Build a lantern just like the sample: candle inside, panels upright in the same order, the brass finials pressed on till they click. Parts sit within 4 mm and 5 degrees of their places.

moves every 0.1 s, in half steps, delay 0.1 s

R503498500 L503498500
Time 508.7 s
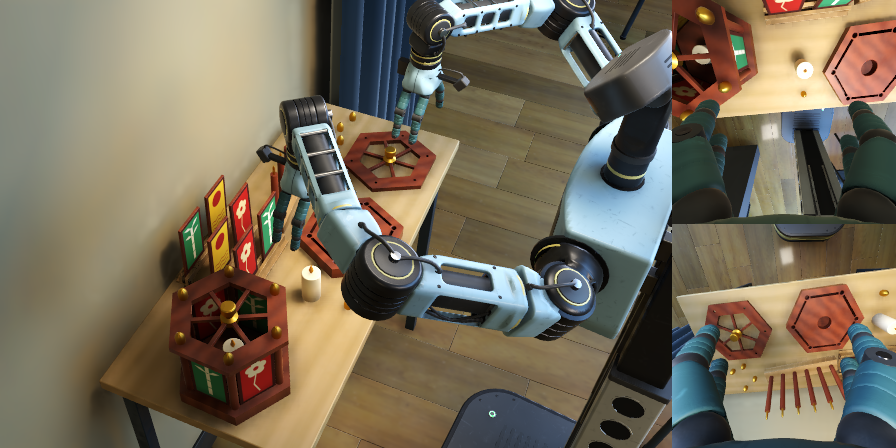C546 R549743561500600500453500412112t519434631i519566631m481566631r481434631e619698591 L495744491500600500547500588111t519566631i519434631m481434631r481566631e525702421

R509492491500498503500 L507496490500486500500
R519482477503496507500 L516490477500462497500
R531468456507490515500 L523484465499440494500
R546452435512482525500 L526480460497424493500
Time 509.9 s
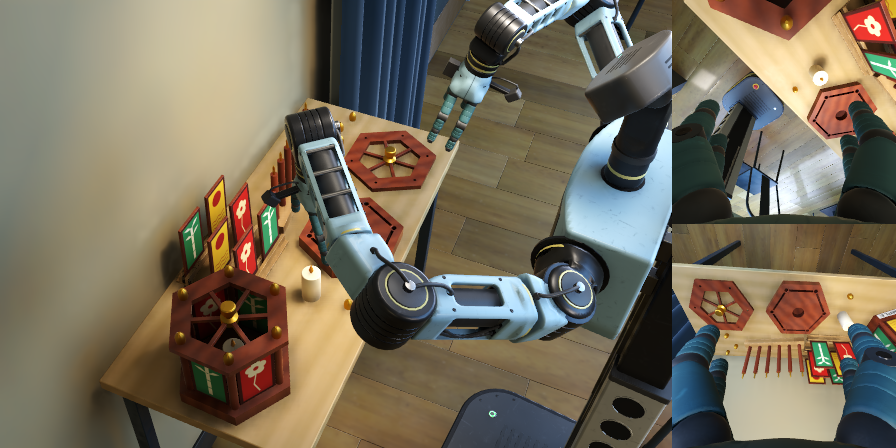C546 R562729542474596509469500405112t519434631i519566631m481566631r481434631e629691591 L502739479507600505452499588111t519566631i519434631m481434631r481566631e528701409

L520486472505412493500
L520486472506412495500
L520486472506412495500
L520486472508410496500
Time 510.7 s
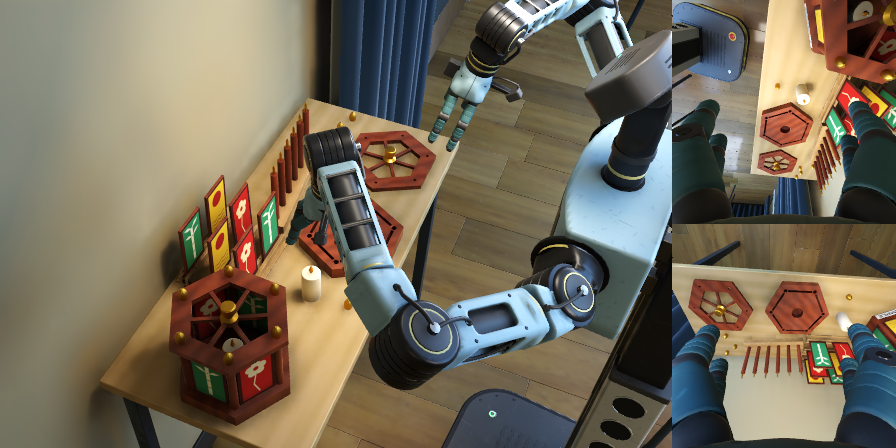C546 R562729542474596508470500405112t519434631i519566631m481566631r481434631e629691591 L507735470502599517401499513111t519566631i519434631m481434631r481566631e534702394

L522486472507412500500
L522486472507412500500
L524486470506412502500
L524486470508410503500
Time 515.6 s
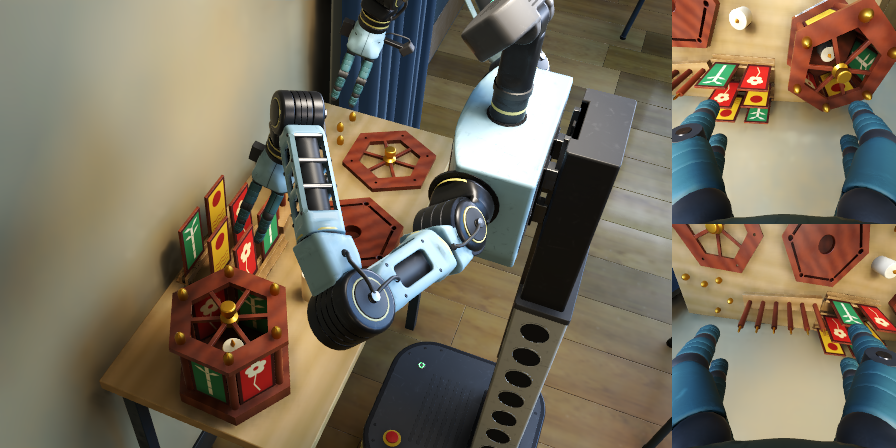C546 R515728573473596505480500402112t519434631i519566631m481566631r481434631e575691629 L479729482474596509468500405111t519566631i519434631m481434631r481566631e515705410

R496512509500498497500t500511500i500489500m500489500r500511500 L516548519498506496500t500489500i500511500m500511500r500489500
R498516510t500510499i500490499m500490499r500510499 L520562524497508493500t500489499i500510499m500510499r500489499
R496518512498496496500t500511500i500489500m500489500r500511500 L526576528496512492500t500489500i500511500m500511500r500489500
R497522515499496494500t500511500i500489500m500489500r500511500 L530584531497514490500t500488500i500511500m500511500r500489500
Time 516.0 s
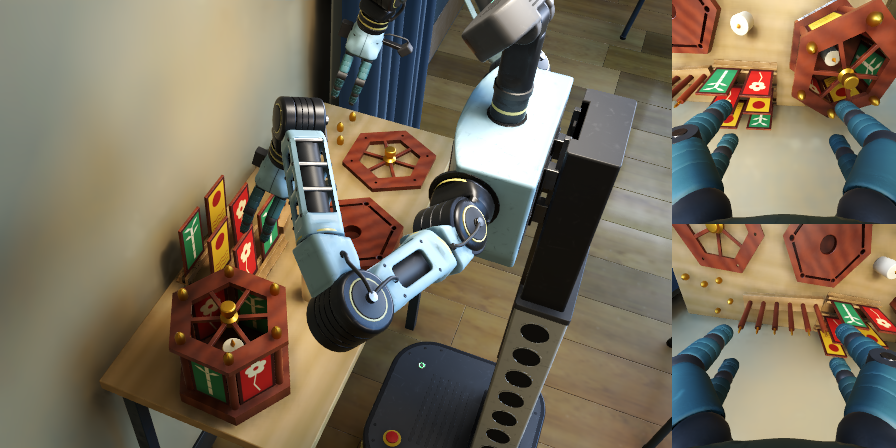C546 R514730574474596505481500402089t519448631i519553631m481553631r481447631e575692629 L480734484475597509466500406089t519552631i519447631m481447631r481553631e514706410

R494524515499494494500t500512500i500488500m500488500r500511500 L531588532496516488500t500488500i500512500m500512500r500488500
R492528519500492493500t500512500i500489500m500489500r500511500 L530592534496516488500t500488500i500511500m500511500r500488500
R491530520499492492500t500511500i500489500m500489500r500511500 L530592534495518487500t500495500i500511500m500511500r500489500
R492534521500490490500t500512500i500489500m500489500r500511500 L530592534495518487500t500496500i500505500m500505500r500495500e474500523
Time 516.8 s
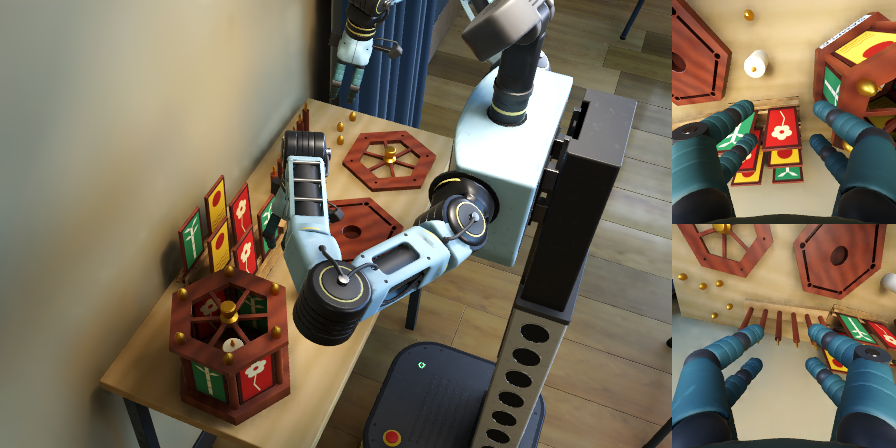C546 R512739579482598502489500401036t519475631i519528632m481528632r481472632e575697632 L489762494489599506450499413049t519532631i519467631m481467631r481533631e507708416

R489536522499488487500t500510497i500488496m500488496r500512496 L530592534494518488500
R489534522499488487500t500502499i500497499m500497499r500503499 L530590534495516489500
R491534523501488488500t500499500 L530584531494514491500
R491534523501488488500r500497501 L528576527497512493500r500501500
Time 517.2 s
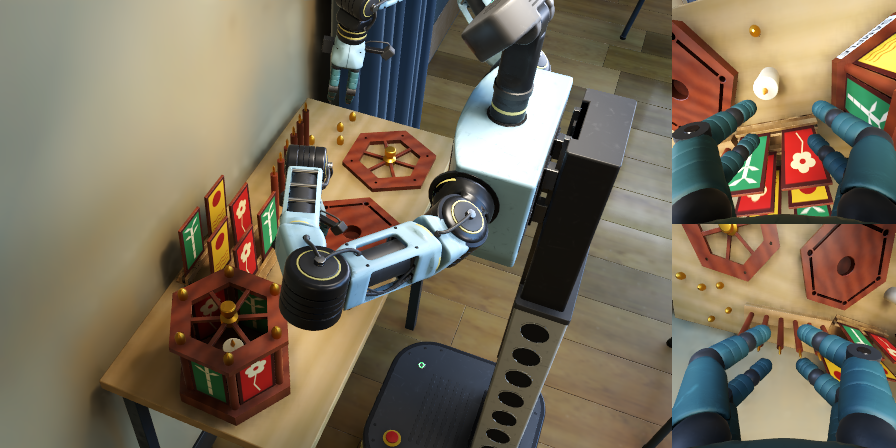C546 R510744582488599500495500400021t519482630i519518630m481518630r481481630e573700632 L493776499496600502443499418049t519533631i519467631m481467631r481532631e501709423

R492534521500490490500t500498501i500502501m500502501r500498501 L523560523498508496500e471510541
R491534520500490490500 L517546517500506497500e480504532
R492532519501492491500 L510528510
R492530519500492493500
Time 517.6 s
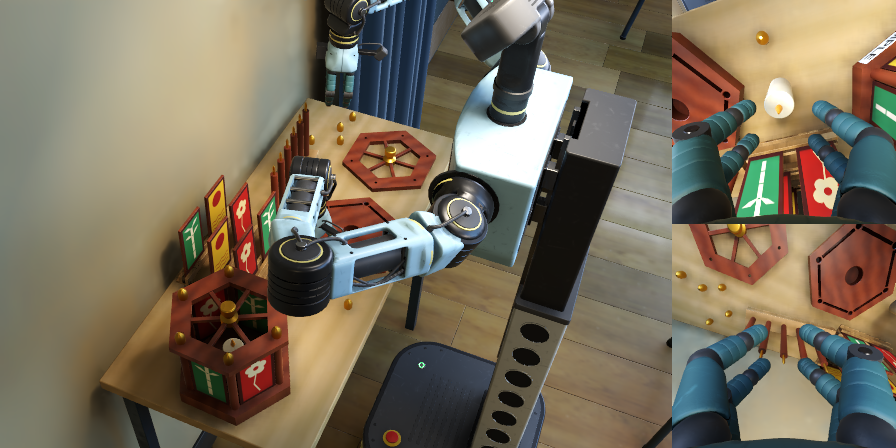C546 R508750586494600500501500400027t519478631i519522631m481522631r481478631e572703633 L497787503499600500438500421049t519533631i519467631m481467631r481533631e496710429

R494524515502494494500
R494522513501494496500 L503500500
R495518511
R496516509
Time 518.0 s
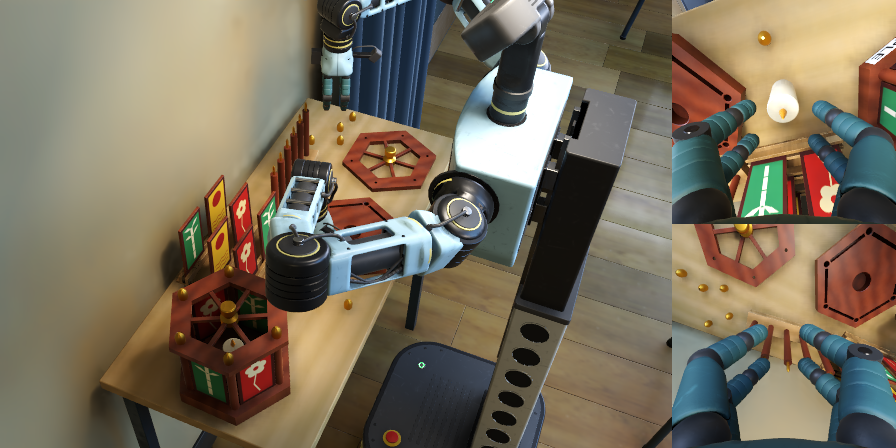C546 R507754589498600500505500400028t519478631i519522631m481522631r481478631e570704632 L497789504500600500438500422049t519533631i519467631m481467631r481533631e496710431

R497512508501498498500
R498510506
hold
R502502501
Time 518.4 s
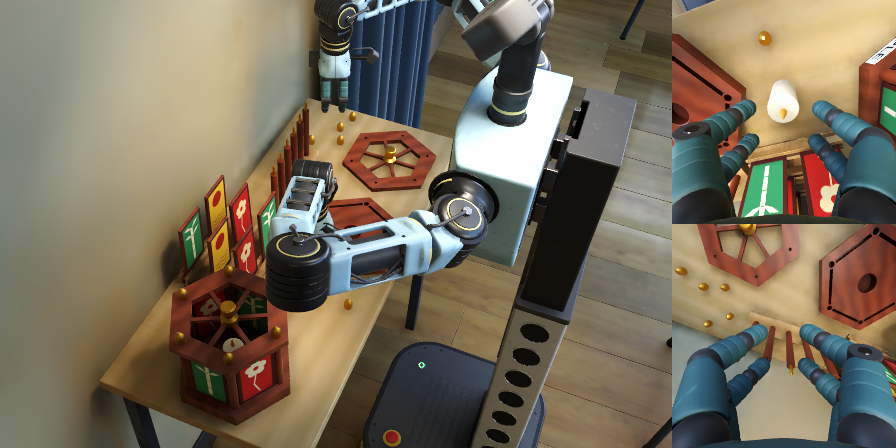C546 R506756590499600500506500400028t519478631i519522631m481522631r481478631e570705632 L497788504500600500438500422049t519533631i519467631m481467631r481533631e496710430

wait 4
L501500498
hold
hold
L502518501
L500538503
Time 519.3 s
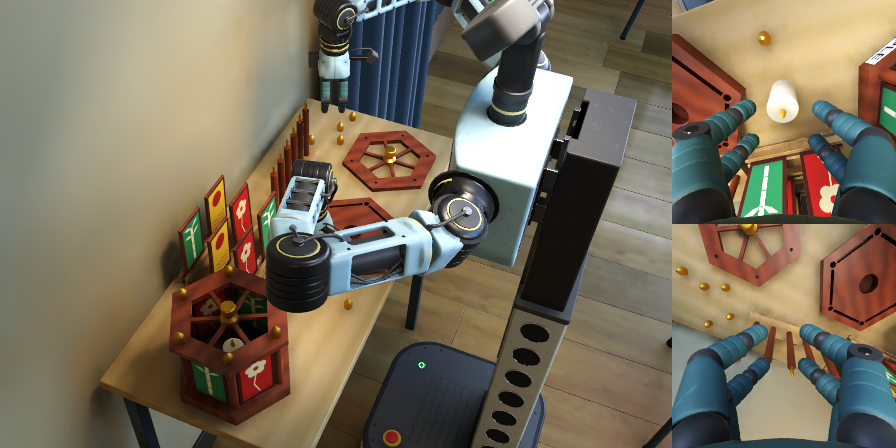C546 R506757590500600500507500400028t519478631i519522631m481522631r481478631e570706633 L497789503500600500438500422049t519533631i519467631m481467631r481533631e496710430

L500558503
L500570503t500494500i500506500m500506500r500494500
L502568501500500500500t500488500i500512500m500512500r500488500
L503560500t500488500i500512500m500512500r500488500
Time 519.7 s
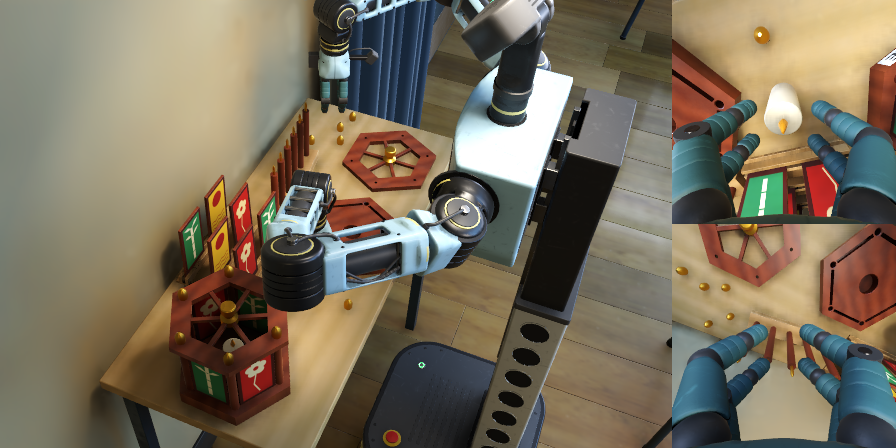C546 R506757590500600500507500400028t519478631i519522631m481522631r481478631e570706633 L497797504500600500438500422045t519530631i519469631m481469631r481531631e494713433

L503542500t500488500i500513500m500513500r500487500
L503524500t500496499i500506499m500506499r500494499
Lt500490497i500516495m500516495r500484495
Lt500485493i500524489m500524489r500477489
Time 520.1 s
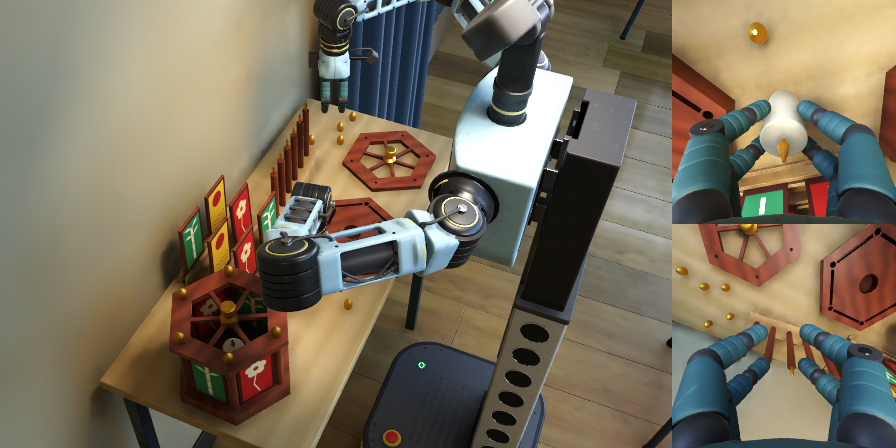C546 R506757590500600500507500400028t519478631i519522631m481522631r481478631e570705633 L497803504500600500438500422022t519519631i519481631m481481631r481519631e493716435

Lt500481492i500529486m500529486r500472486
Lt500481491i500528485m500528485r500471485
Lt499482493m500527486
hold
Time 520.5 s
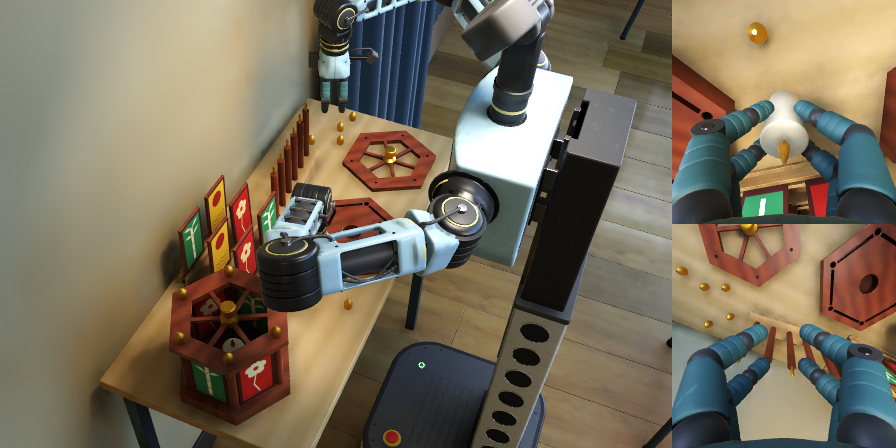C546 R506757590500600500507500400028t519478631i519522631m481522631r481478631e570706633 L497804504500600500438500422016t519516630i519484630m481484630r481516630e493717435

L501496498t499483493
L503478502
L508454510500502500500
L522436538500512500500e491466530
L538430568500522500500
L552440596500536500500
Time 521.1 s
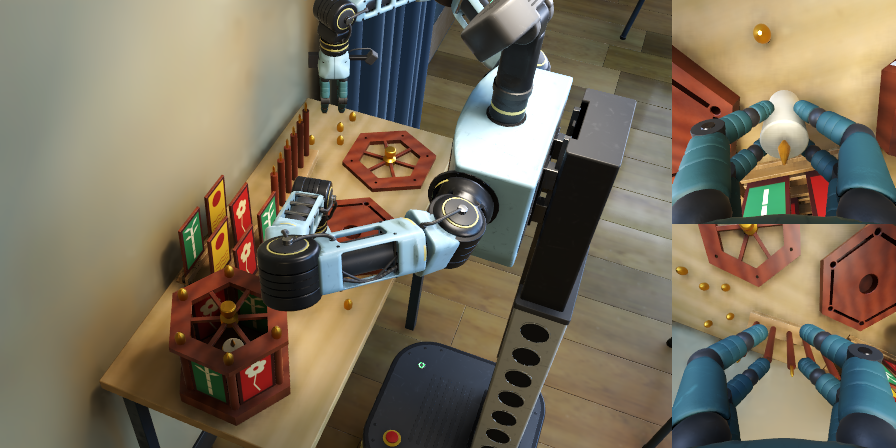C546 R506757590500600500507500400028t519478631i519522631m481522631r481478631e570706633 L498799505500600500437500422016t519516630i519484630m481484630r481516630e493715435

L563452615500546500500
L569464624500554500500
L573474629500556500500
L572488627501554498500e494498647
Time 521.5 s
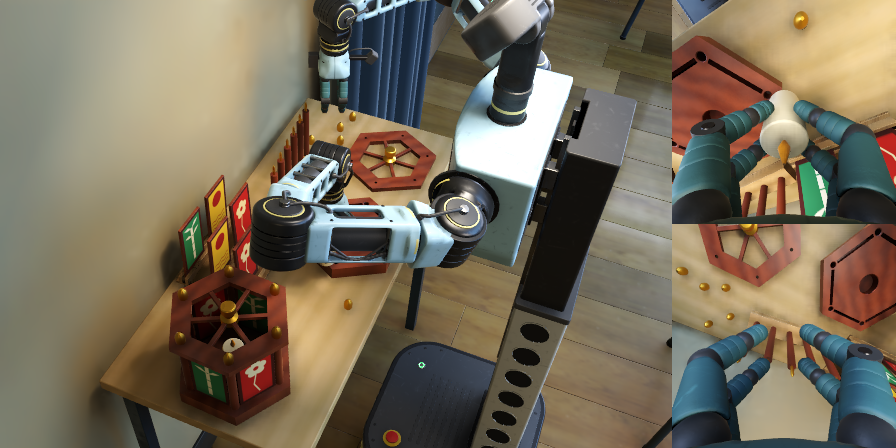C546 R506757590500600500507500400028t519478631i519522631m481522631r481478631e570705632 L506791521499600500422499437016t519516630i519484630m481484630r481516630e488710452

L568504619501546498500
L553520591501534498500
L535532561
L520528531503510500500
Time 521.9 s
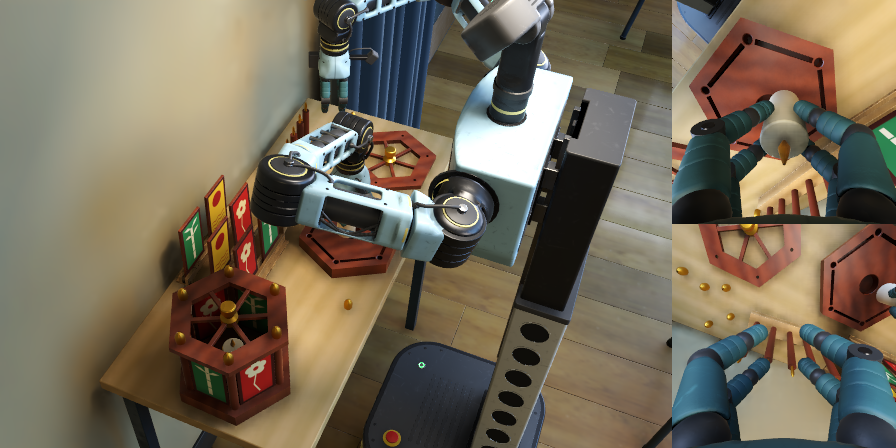C546 R506757590500600500507500400028t519478631i519522631m481522631r481478631e570706632 L516790539500600499409499459016t519516630i519484630m481484630r481516630e488710473

L509520511
hold
hold
hold
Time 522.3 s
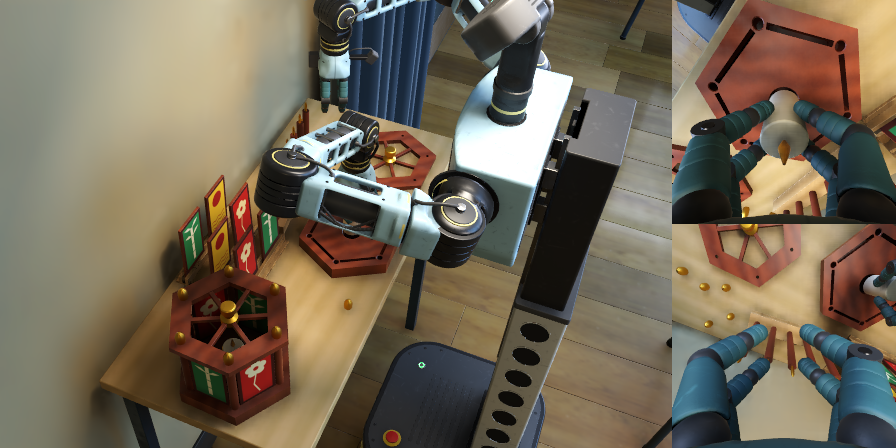C546 R506757590500600500507500400028t519478631i519522631m481522631r481478631e570706632 L518794543500600500407500463016t519516630i519484630m481484630r481516630e488713478

hold
L501500498
L501504498
L501508498
L501510498
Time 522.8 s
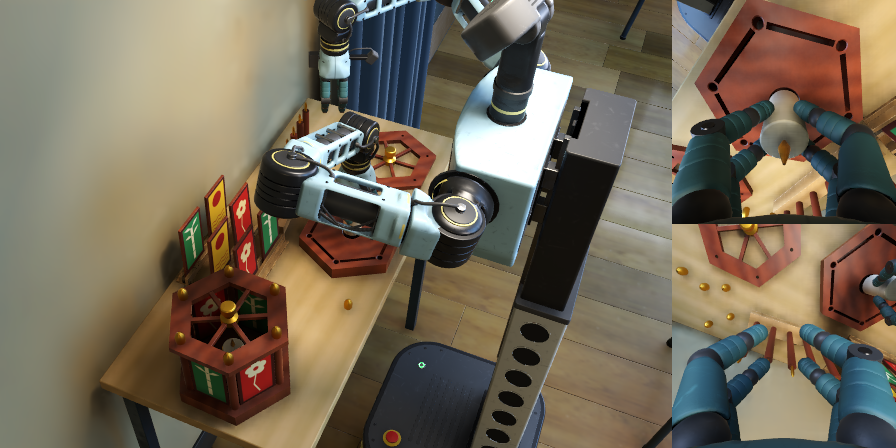C546 R506757590500600500507500400028t519478631i519522631m481522631r481478631e570706633 L518795543500600500407500463016t519516630i519484630m481484630r481516630e488713478

L501512498
L501512498
L501514498
L501514498
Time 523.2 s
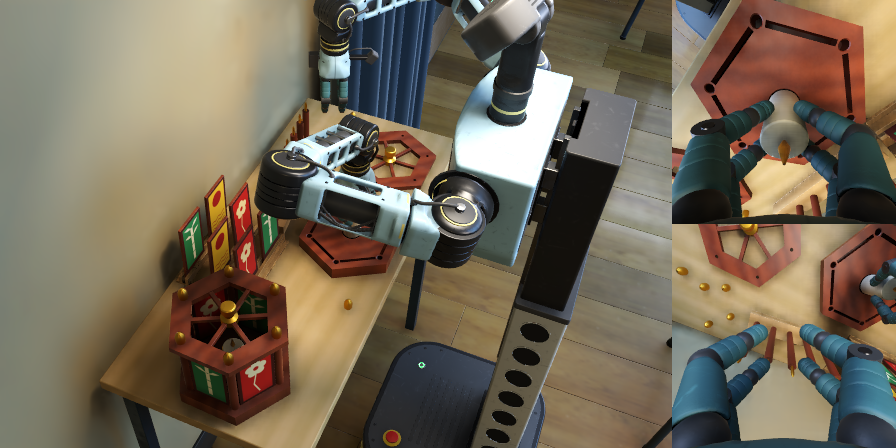C546 R506757590500600500507500400028t519478631i519522631m481522631r481478631e570706633 L518797543500600500407500463016t519516630i519484630m481484630r481516630e488714479

L501514498
L501512498
L501512498
L501512498
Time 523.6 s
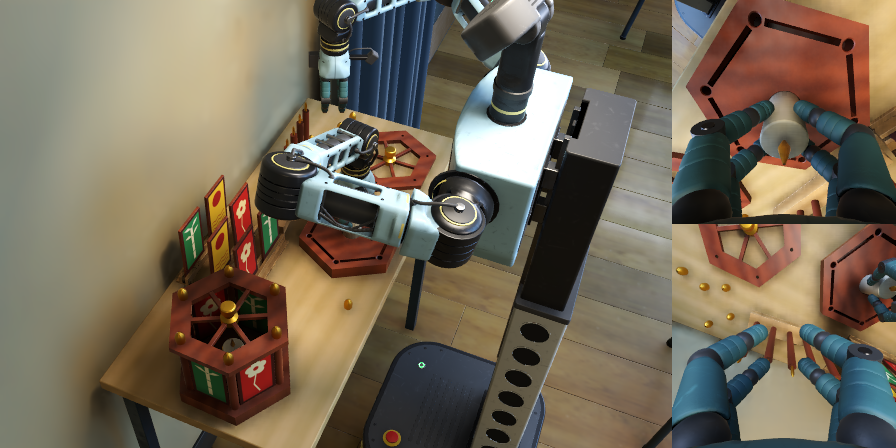C546 R506757590500600500507500400028t519478631i519522631m481522631r481478631e570706633 L518799543500600500407500463016t519516630i519484630m481484630r481516630e488715479

L501512498
L501512498
L502510497
hold
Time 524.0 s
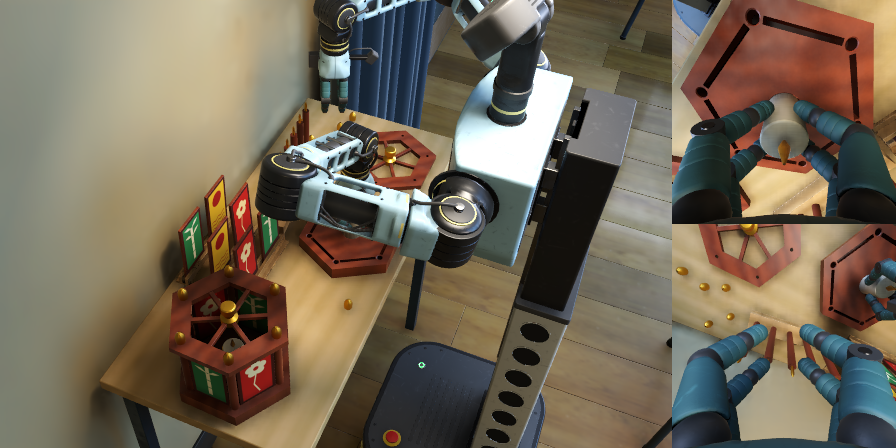C546 R506757590500600500507500400028t519478631i519522631m481522631r481478631e570706633 L518801544500600500407500463016t519516630i519484630m481484630r481516630e488716480

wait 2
L501500498
hold
Li501528485m501527486r501472485
R494502488500498500500 Lt499491497i501515494m501514494r501485494
R480504473500496500500 L501500498t500499500i500499500m500499500r500500501
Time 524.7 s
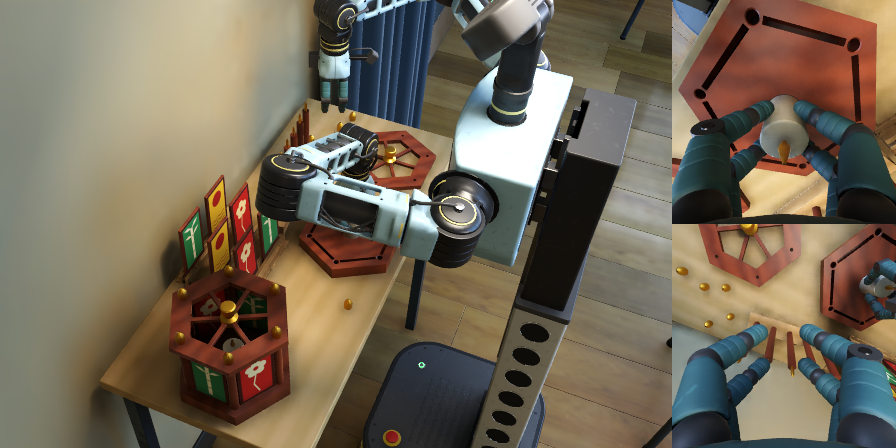C546 R506757590500600500507500400028t519478631i519522631m481522631r481478631e570706633 L518802543500600500407500463016t519516630i519484630m481484630r481516630e488717480

R460510450500492500500 Lt500502500i500498500m500498500r500502500
R439516427500486500500 Lt500504500i500497500m500496500r500504500
R424520407500480500500e408498433 L502484497t500506500i500495500m500494500r500506500
R414524396500476500500e401502418 L502458497t499508500i500493500m500493500r500507500
